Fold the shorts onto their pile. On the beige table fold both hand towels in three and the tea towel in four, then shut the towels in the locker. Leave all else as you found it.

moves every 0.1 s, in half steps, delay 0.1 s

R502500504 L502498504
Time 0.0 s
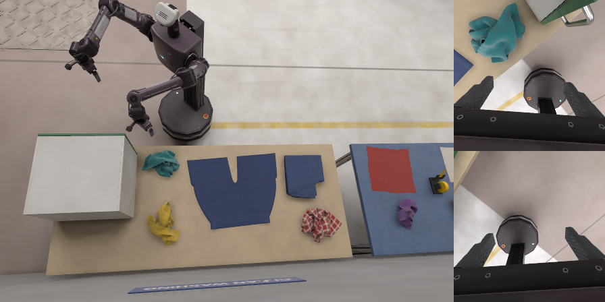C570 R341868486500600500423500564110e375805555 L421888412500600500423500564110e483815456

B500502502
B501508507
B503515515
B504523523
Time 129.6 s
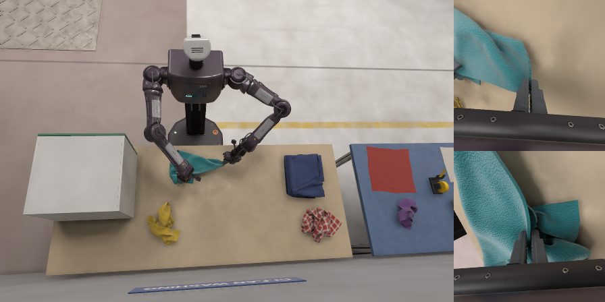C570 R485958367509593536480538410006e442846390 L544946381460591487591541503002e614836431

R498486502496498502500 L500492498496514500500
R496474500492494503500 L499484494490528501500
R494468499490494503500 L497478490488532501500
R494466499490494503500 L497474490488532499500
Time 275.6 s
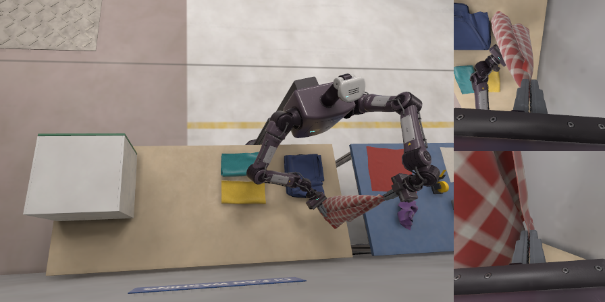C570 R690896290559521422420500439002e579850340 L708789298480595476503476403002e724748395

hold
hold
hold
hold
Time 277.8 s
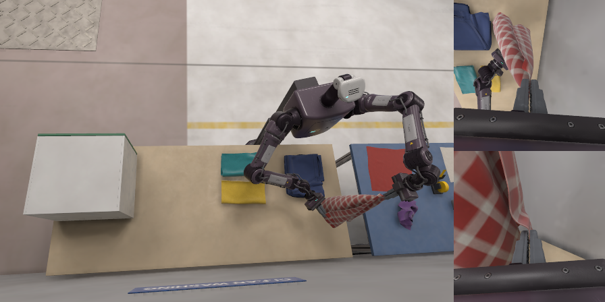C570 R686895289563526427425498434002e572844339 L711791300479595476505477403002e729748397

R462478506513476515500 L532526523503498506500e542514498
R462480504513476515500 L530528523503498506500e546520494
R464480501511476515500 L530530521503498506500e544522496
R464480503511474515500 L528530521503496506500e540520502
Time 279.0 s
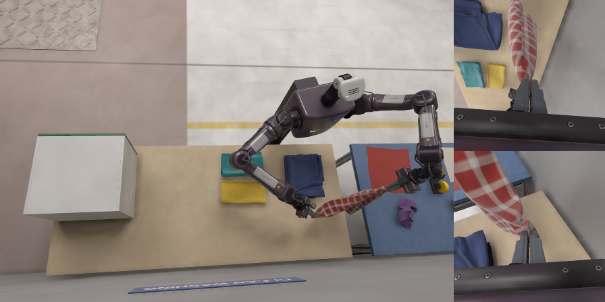C570 R662882290571565475470495405002e550816347 L729810313468592479514483403002e758758406

R475476508504478522500 L520532520501496506500e537532505
R475474508500478522500 L518532522503496506500e534534503
R476472506500478522500 L516534521503498506500
R479472508500478520500 L514534519503498506500
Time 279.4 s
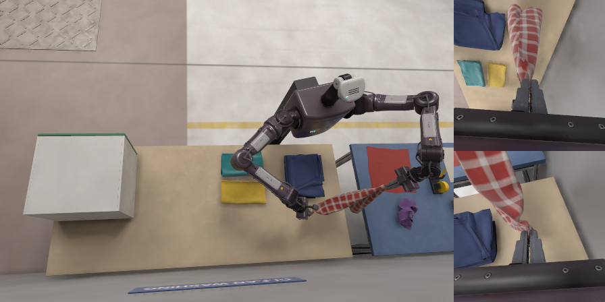C570 R656877291563576488488494401002e552811345 L733817316464591479518485403002e766765409

R479470508500478520500 L514534519501496506500
R477470508498478522500e528462479 L514536519501496506500
R479468508498478522500 L514540517503496506500
R479466510498478522500 L512542517503496506500
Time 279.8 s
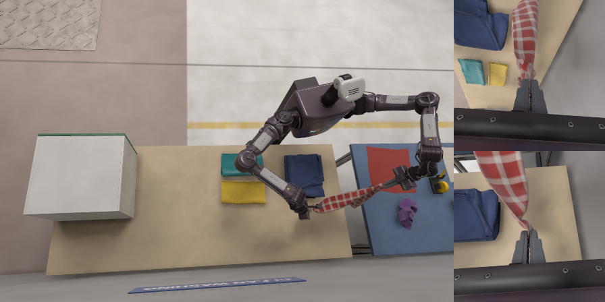C570 R651871292552585497505493400002e556804342 L737825320460589479520487403002e772771412

R479464512498482524500 L512546519501496506500
R477460512494486527500 L512550519501496506500e527544508
R477456514492490527500e533448491 L510554521501496508500e525546506
R479452516493490529500e536436497 L508558521503496508500e523542510
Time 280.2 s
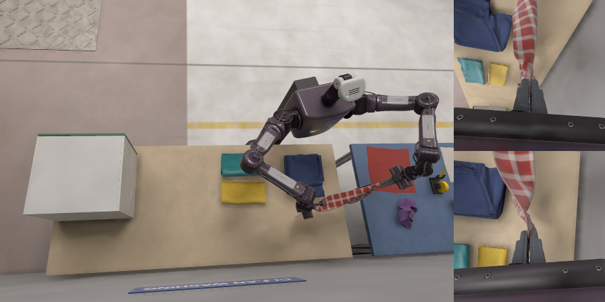C570 R646863294536593501520493402002e562797340 L739836323457588479524489404002e778778415

R479448516493490529500e540428500 L506562522501494508500e517538510
R479450514492492527500e541430506 L506560522501494506500e517538510
R485468509496496516500e529454505 L503536514e510526503
L499510506500500502500
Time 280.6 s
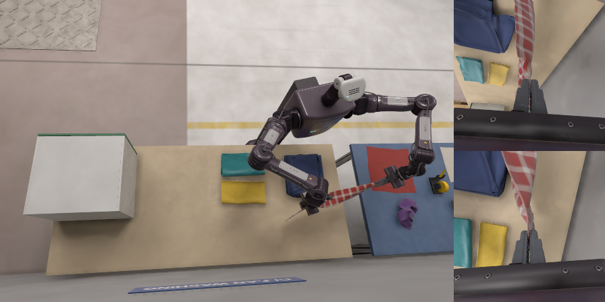C570 R641852297516599496528492404002e568782341 L741850327453586478528491404002e783788419

R496500500
hold
hold
hold
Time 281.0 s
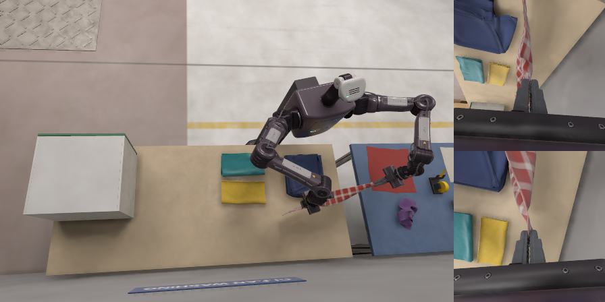C570 R641851297513599496529492405002e569780341 L741851327452585478528492404002e783789420

R499498506
L496498504
hold
hold
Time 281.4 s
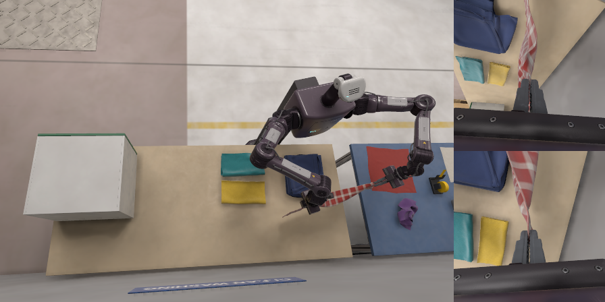C570 R641851297514599496529492405002e569780341 L741851327452585478528492404002e783789420

hold
hold
hold
hold
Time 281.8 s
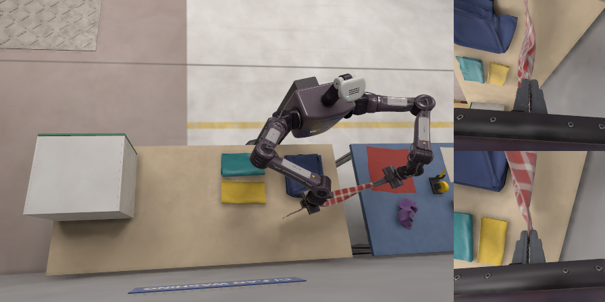C570 R641851297514599496529492405002e569780341 L741851327452585478528492404002e783789419

hold
hold
hold
hold
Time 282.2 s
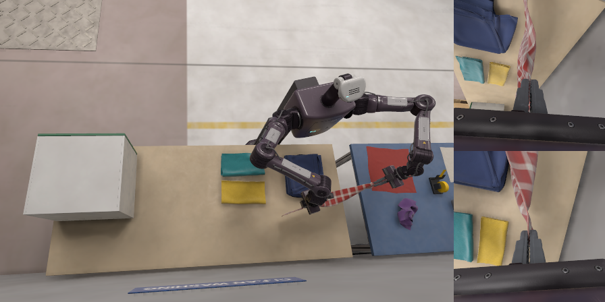C570 R641851297514599496529492405002e569780341 L741851327452585478528492404002e783789420

hold
hold
hold
hold
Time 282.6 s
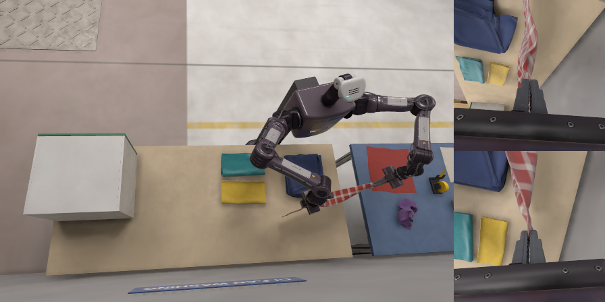C570 R641851297514599496529492405002e569780341 L741851327452585478528492404002e783789419

hold
hold
hold
hold
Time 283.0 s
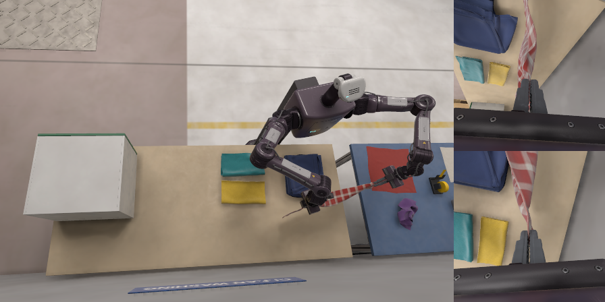C570 R641851297514599496529492405002e569780341 L741851327452585478528492404002e783789419

hold
hold
hold
B500498496
B501495489
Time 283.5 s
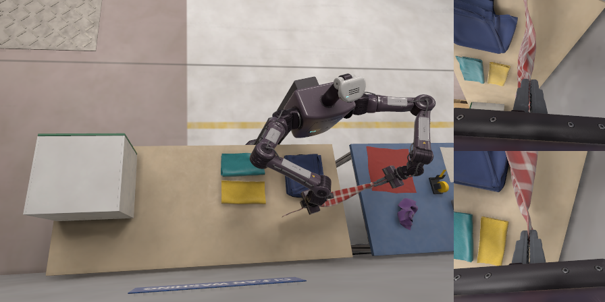C570 R641851297514599496529492405002e569780341 L741851327452585478528492404002e783789419

B502491480
B502487472
B502483464
L492496501 B502480457
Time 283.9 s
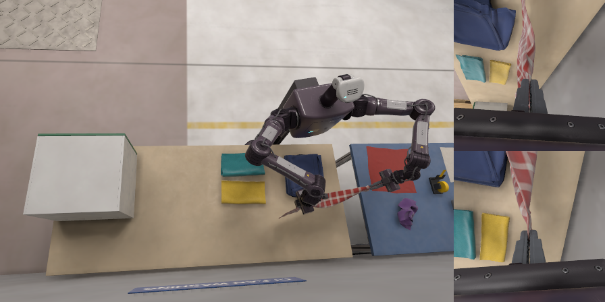C570 R631851297513599495524492403002e561780345 L732851321451585481523492403002e779789411

B503476451
R496498504 B503473444
B503471438
B503469433
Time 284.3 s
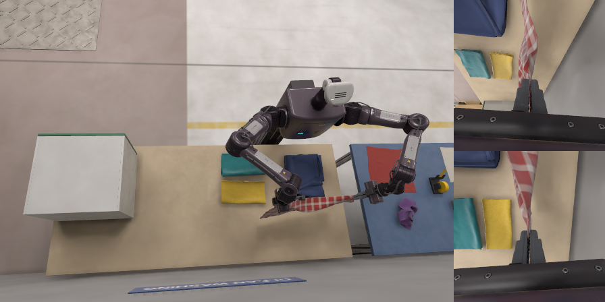C570 R601851298512599494509492401002e539780356 L705851307449585489508492401002e765789389

B504467429
B504465425
B503464422
B503462420
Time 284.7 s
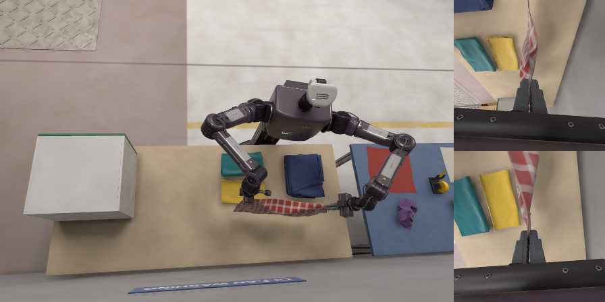C570 R560851307511599491488492401002e512780377 L664851294447585500487492401002e739789361

B504462418
B504462418
B503462418
B503462420
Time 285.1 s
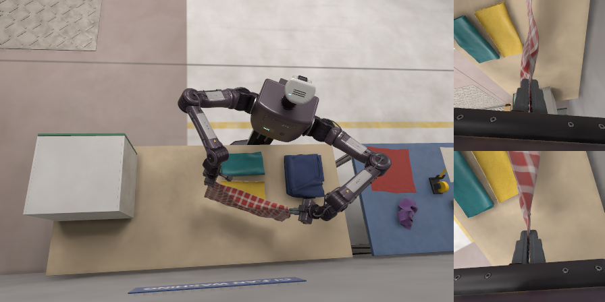C570 R516851329508599489464492407002e487780408 L613851290449585513463492408002e704789336

B504463422
B504464424
B503466428
B503469432
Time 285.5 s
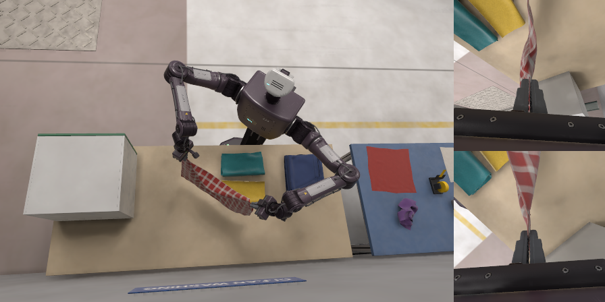C570 R479851360505599487442492419002e471780444 L565851299454585525442492419002e664789322

B503471437
R506496501500500502500 B503473443
R506498499 B503476450
B503480456
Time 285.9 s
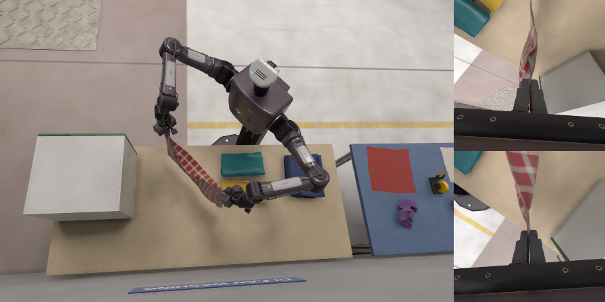C570 R456851391503599486428492431002e465780474 L528851315460585533427492432002e630789318

B502483463
B502486471
B501490479
B501494487
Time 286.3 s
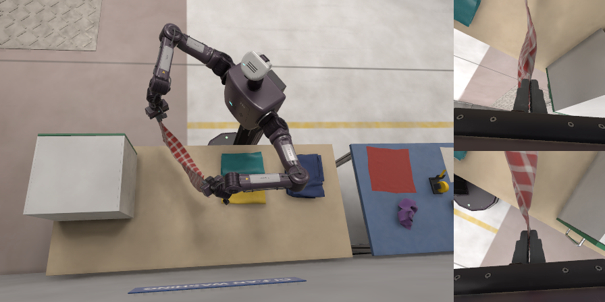C570 R446851411501599486420492440002e463780493 L508851327464585538420492441003e610789318

B500498494
hold
hold
hold
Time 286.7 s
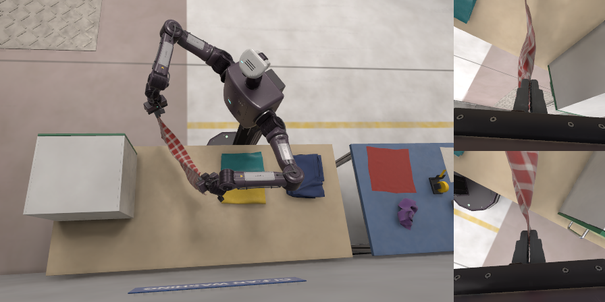C570 R444851415500599486419492442002e464780497 L504851330465585538418492443003e605789318

hold
hold
hold
hold
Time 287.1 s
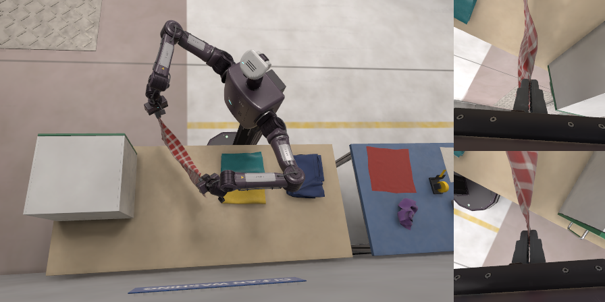C570 R444851415500599486419492442002e464780496 L505851329464585539418492443003e606789318

hold
hold
hold
hold
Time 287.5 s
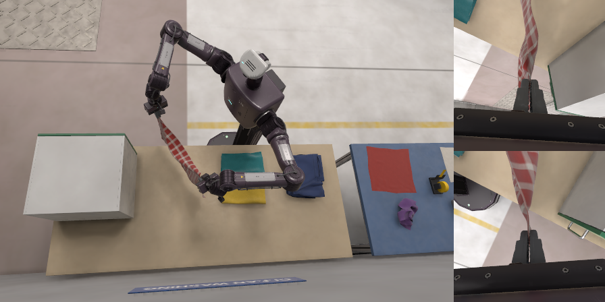C570 R444851415500599486419492442002e464780497 L505851329464585539418492443003e606789318

hold
hold
hold
hold
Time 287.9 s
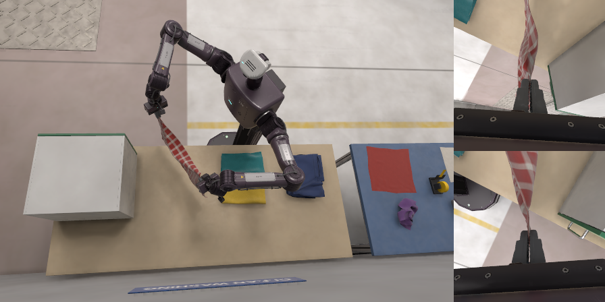C570 R444851415500599486419492442002e464780497 L505851329464585539418492443003e606789318

hold
hold
hold
hold
hold
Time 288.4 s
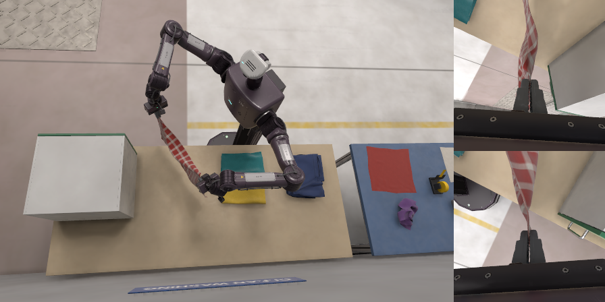C570 R444851415500599486419492442002e464780497 L505851329464585539418492443003e606789318

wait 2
R520502500500504500500e501494494 L511502493498502498500
R538506496500506498500e508484495 L520508482498504496500
R548508494500506498500e509480493 L524510480498506496500
R548508494500506498500e507482491 L526508479
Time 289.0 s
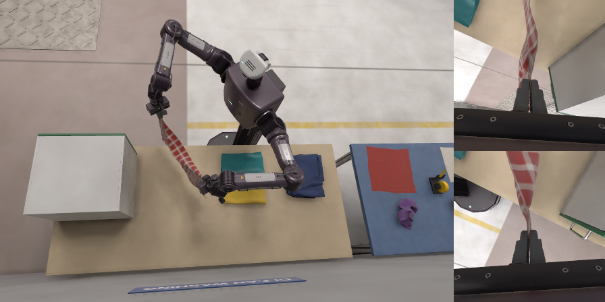C570 R448852414500599486417493444002e465778497 L507852327466586538417492444003e606789319

R546508494500508498500e503490492 L524508478498504496500
R544508496500508498500 L524510478498506496500
R544508496500508498500 L522508480496506496500
R544508496500506496500 L522508482496504496500
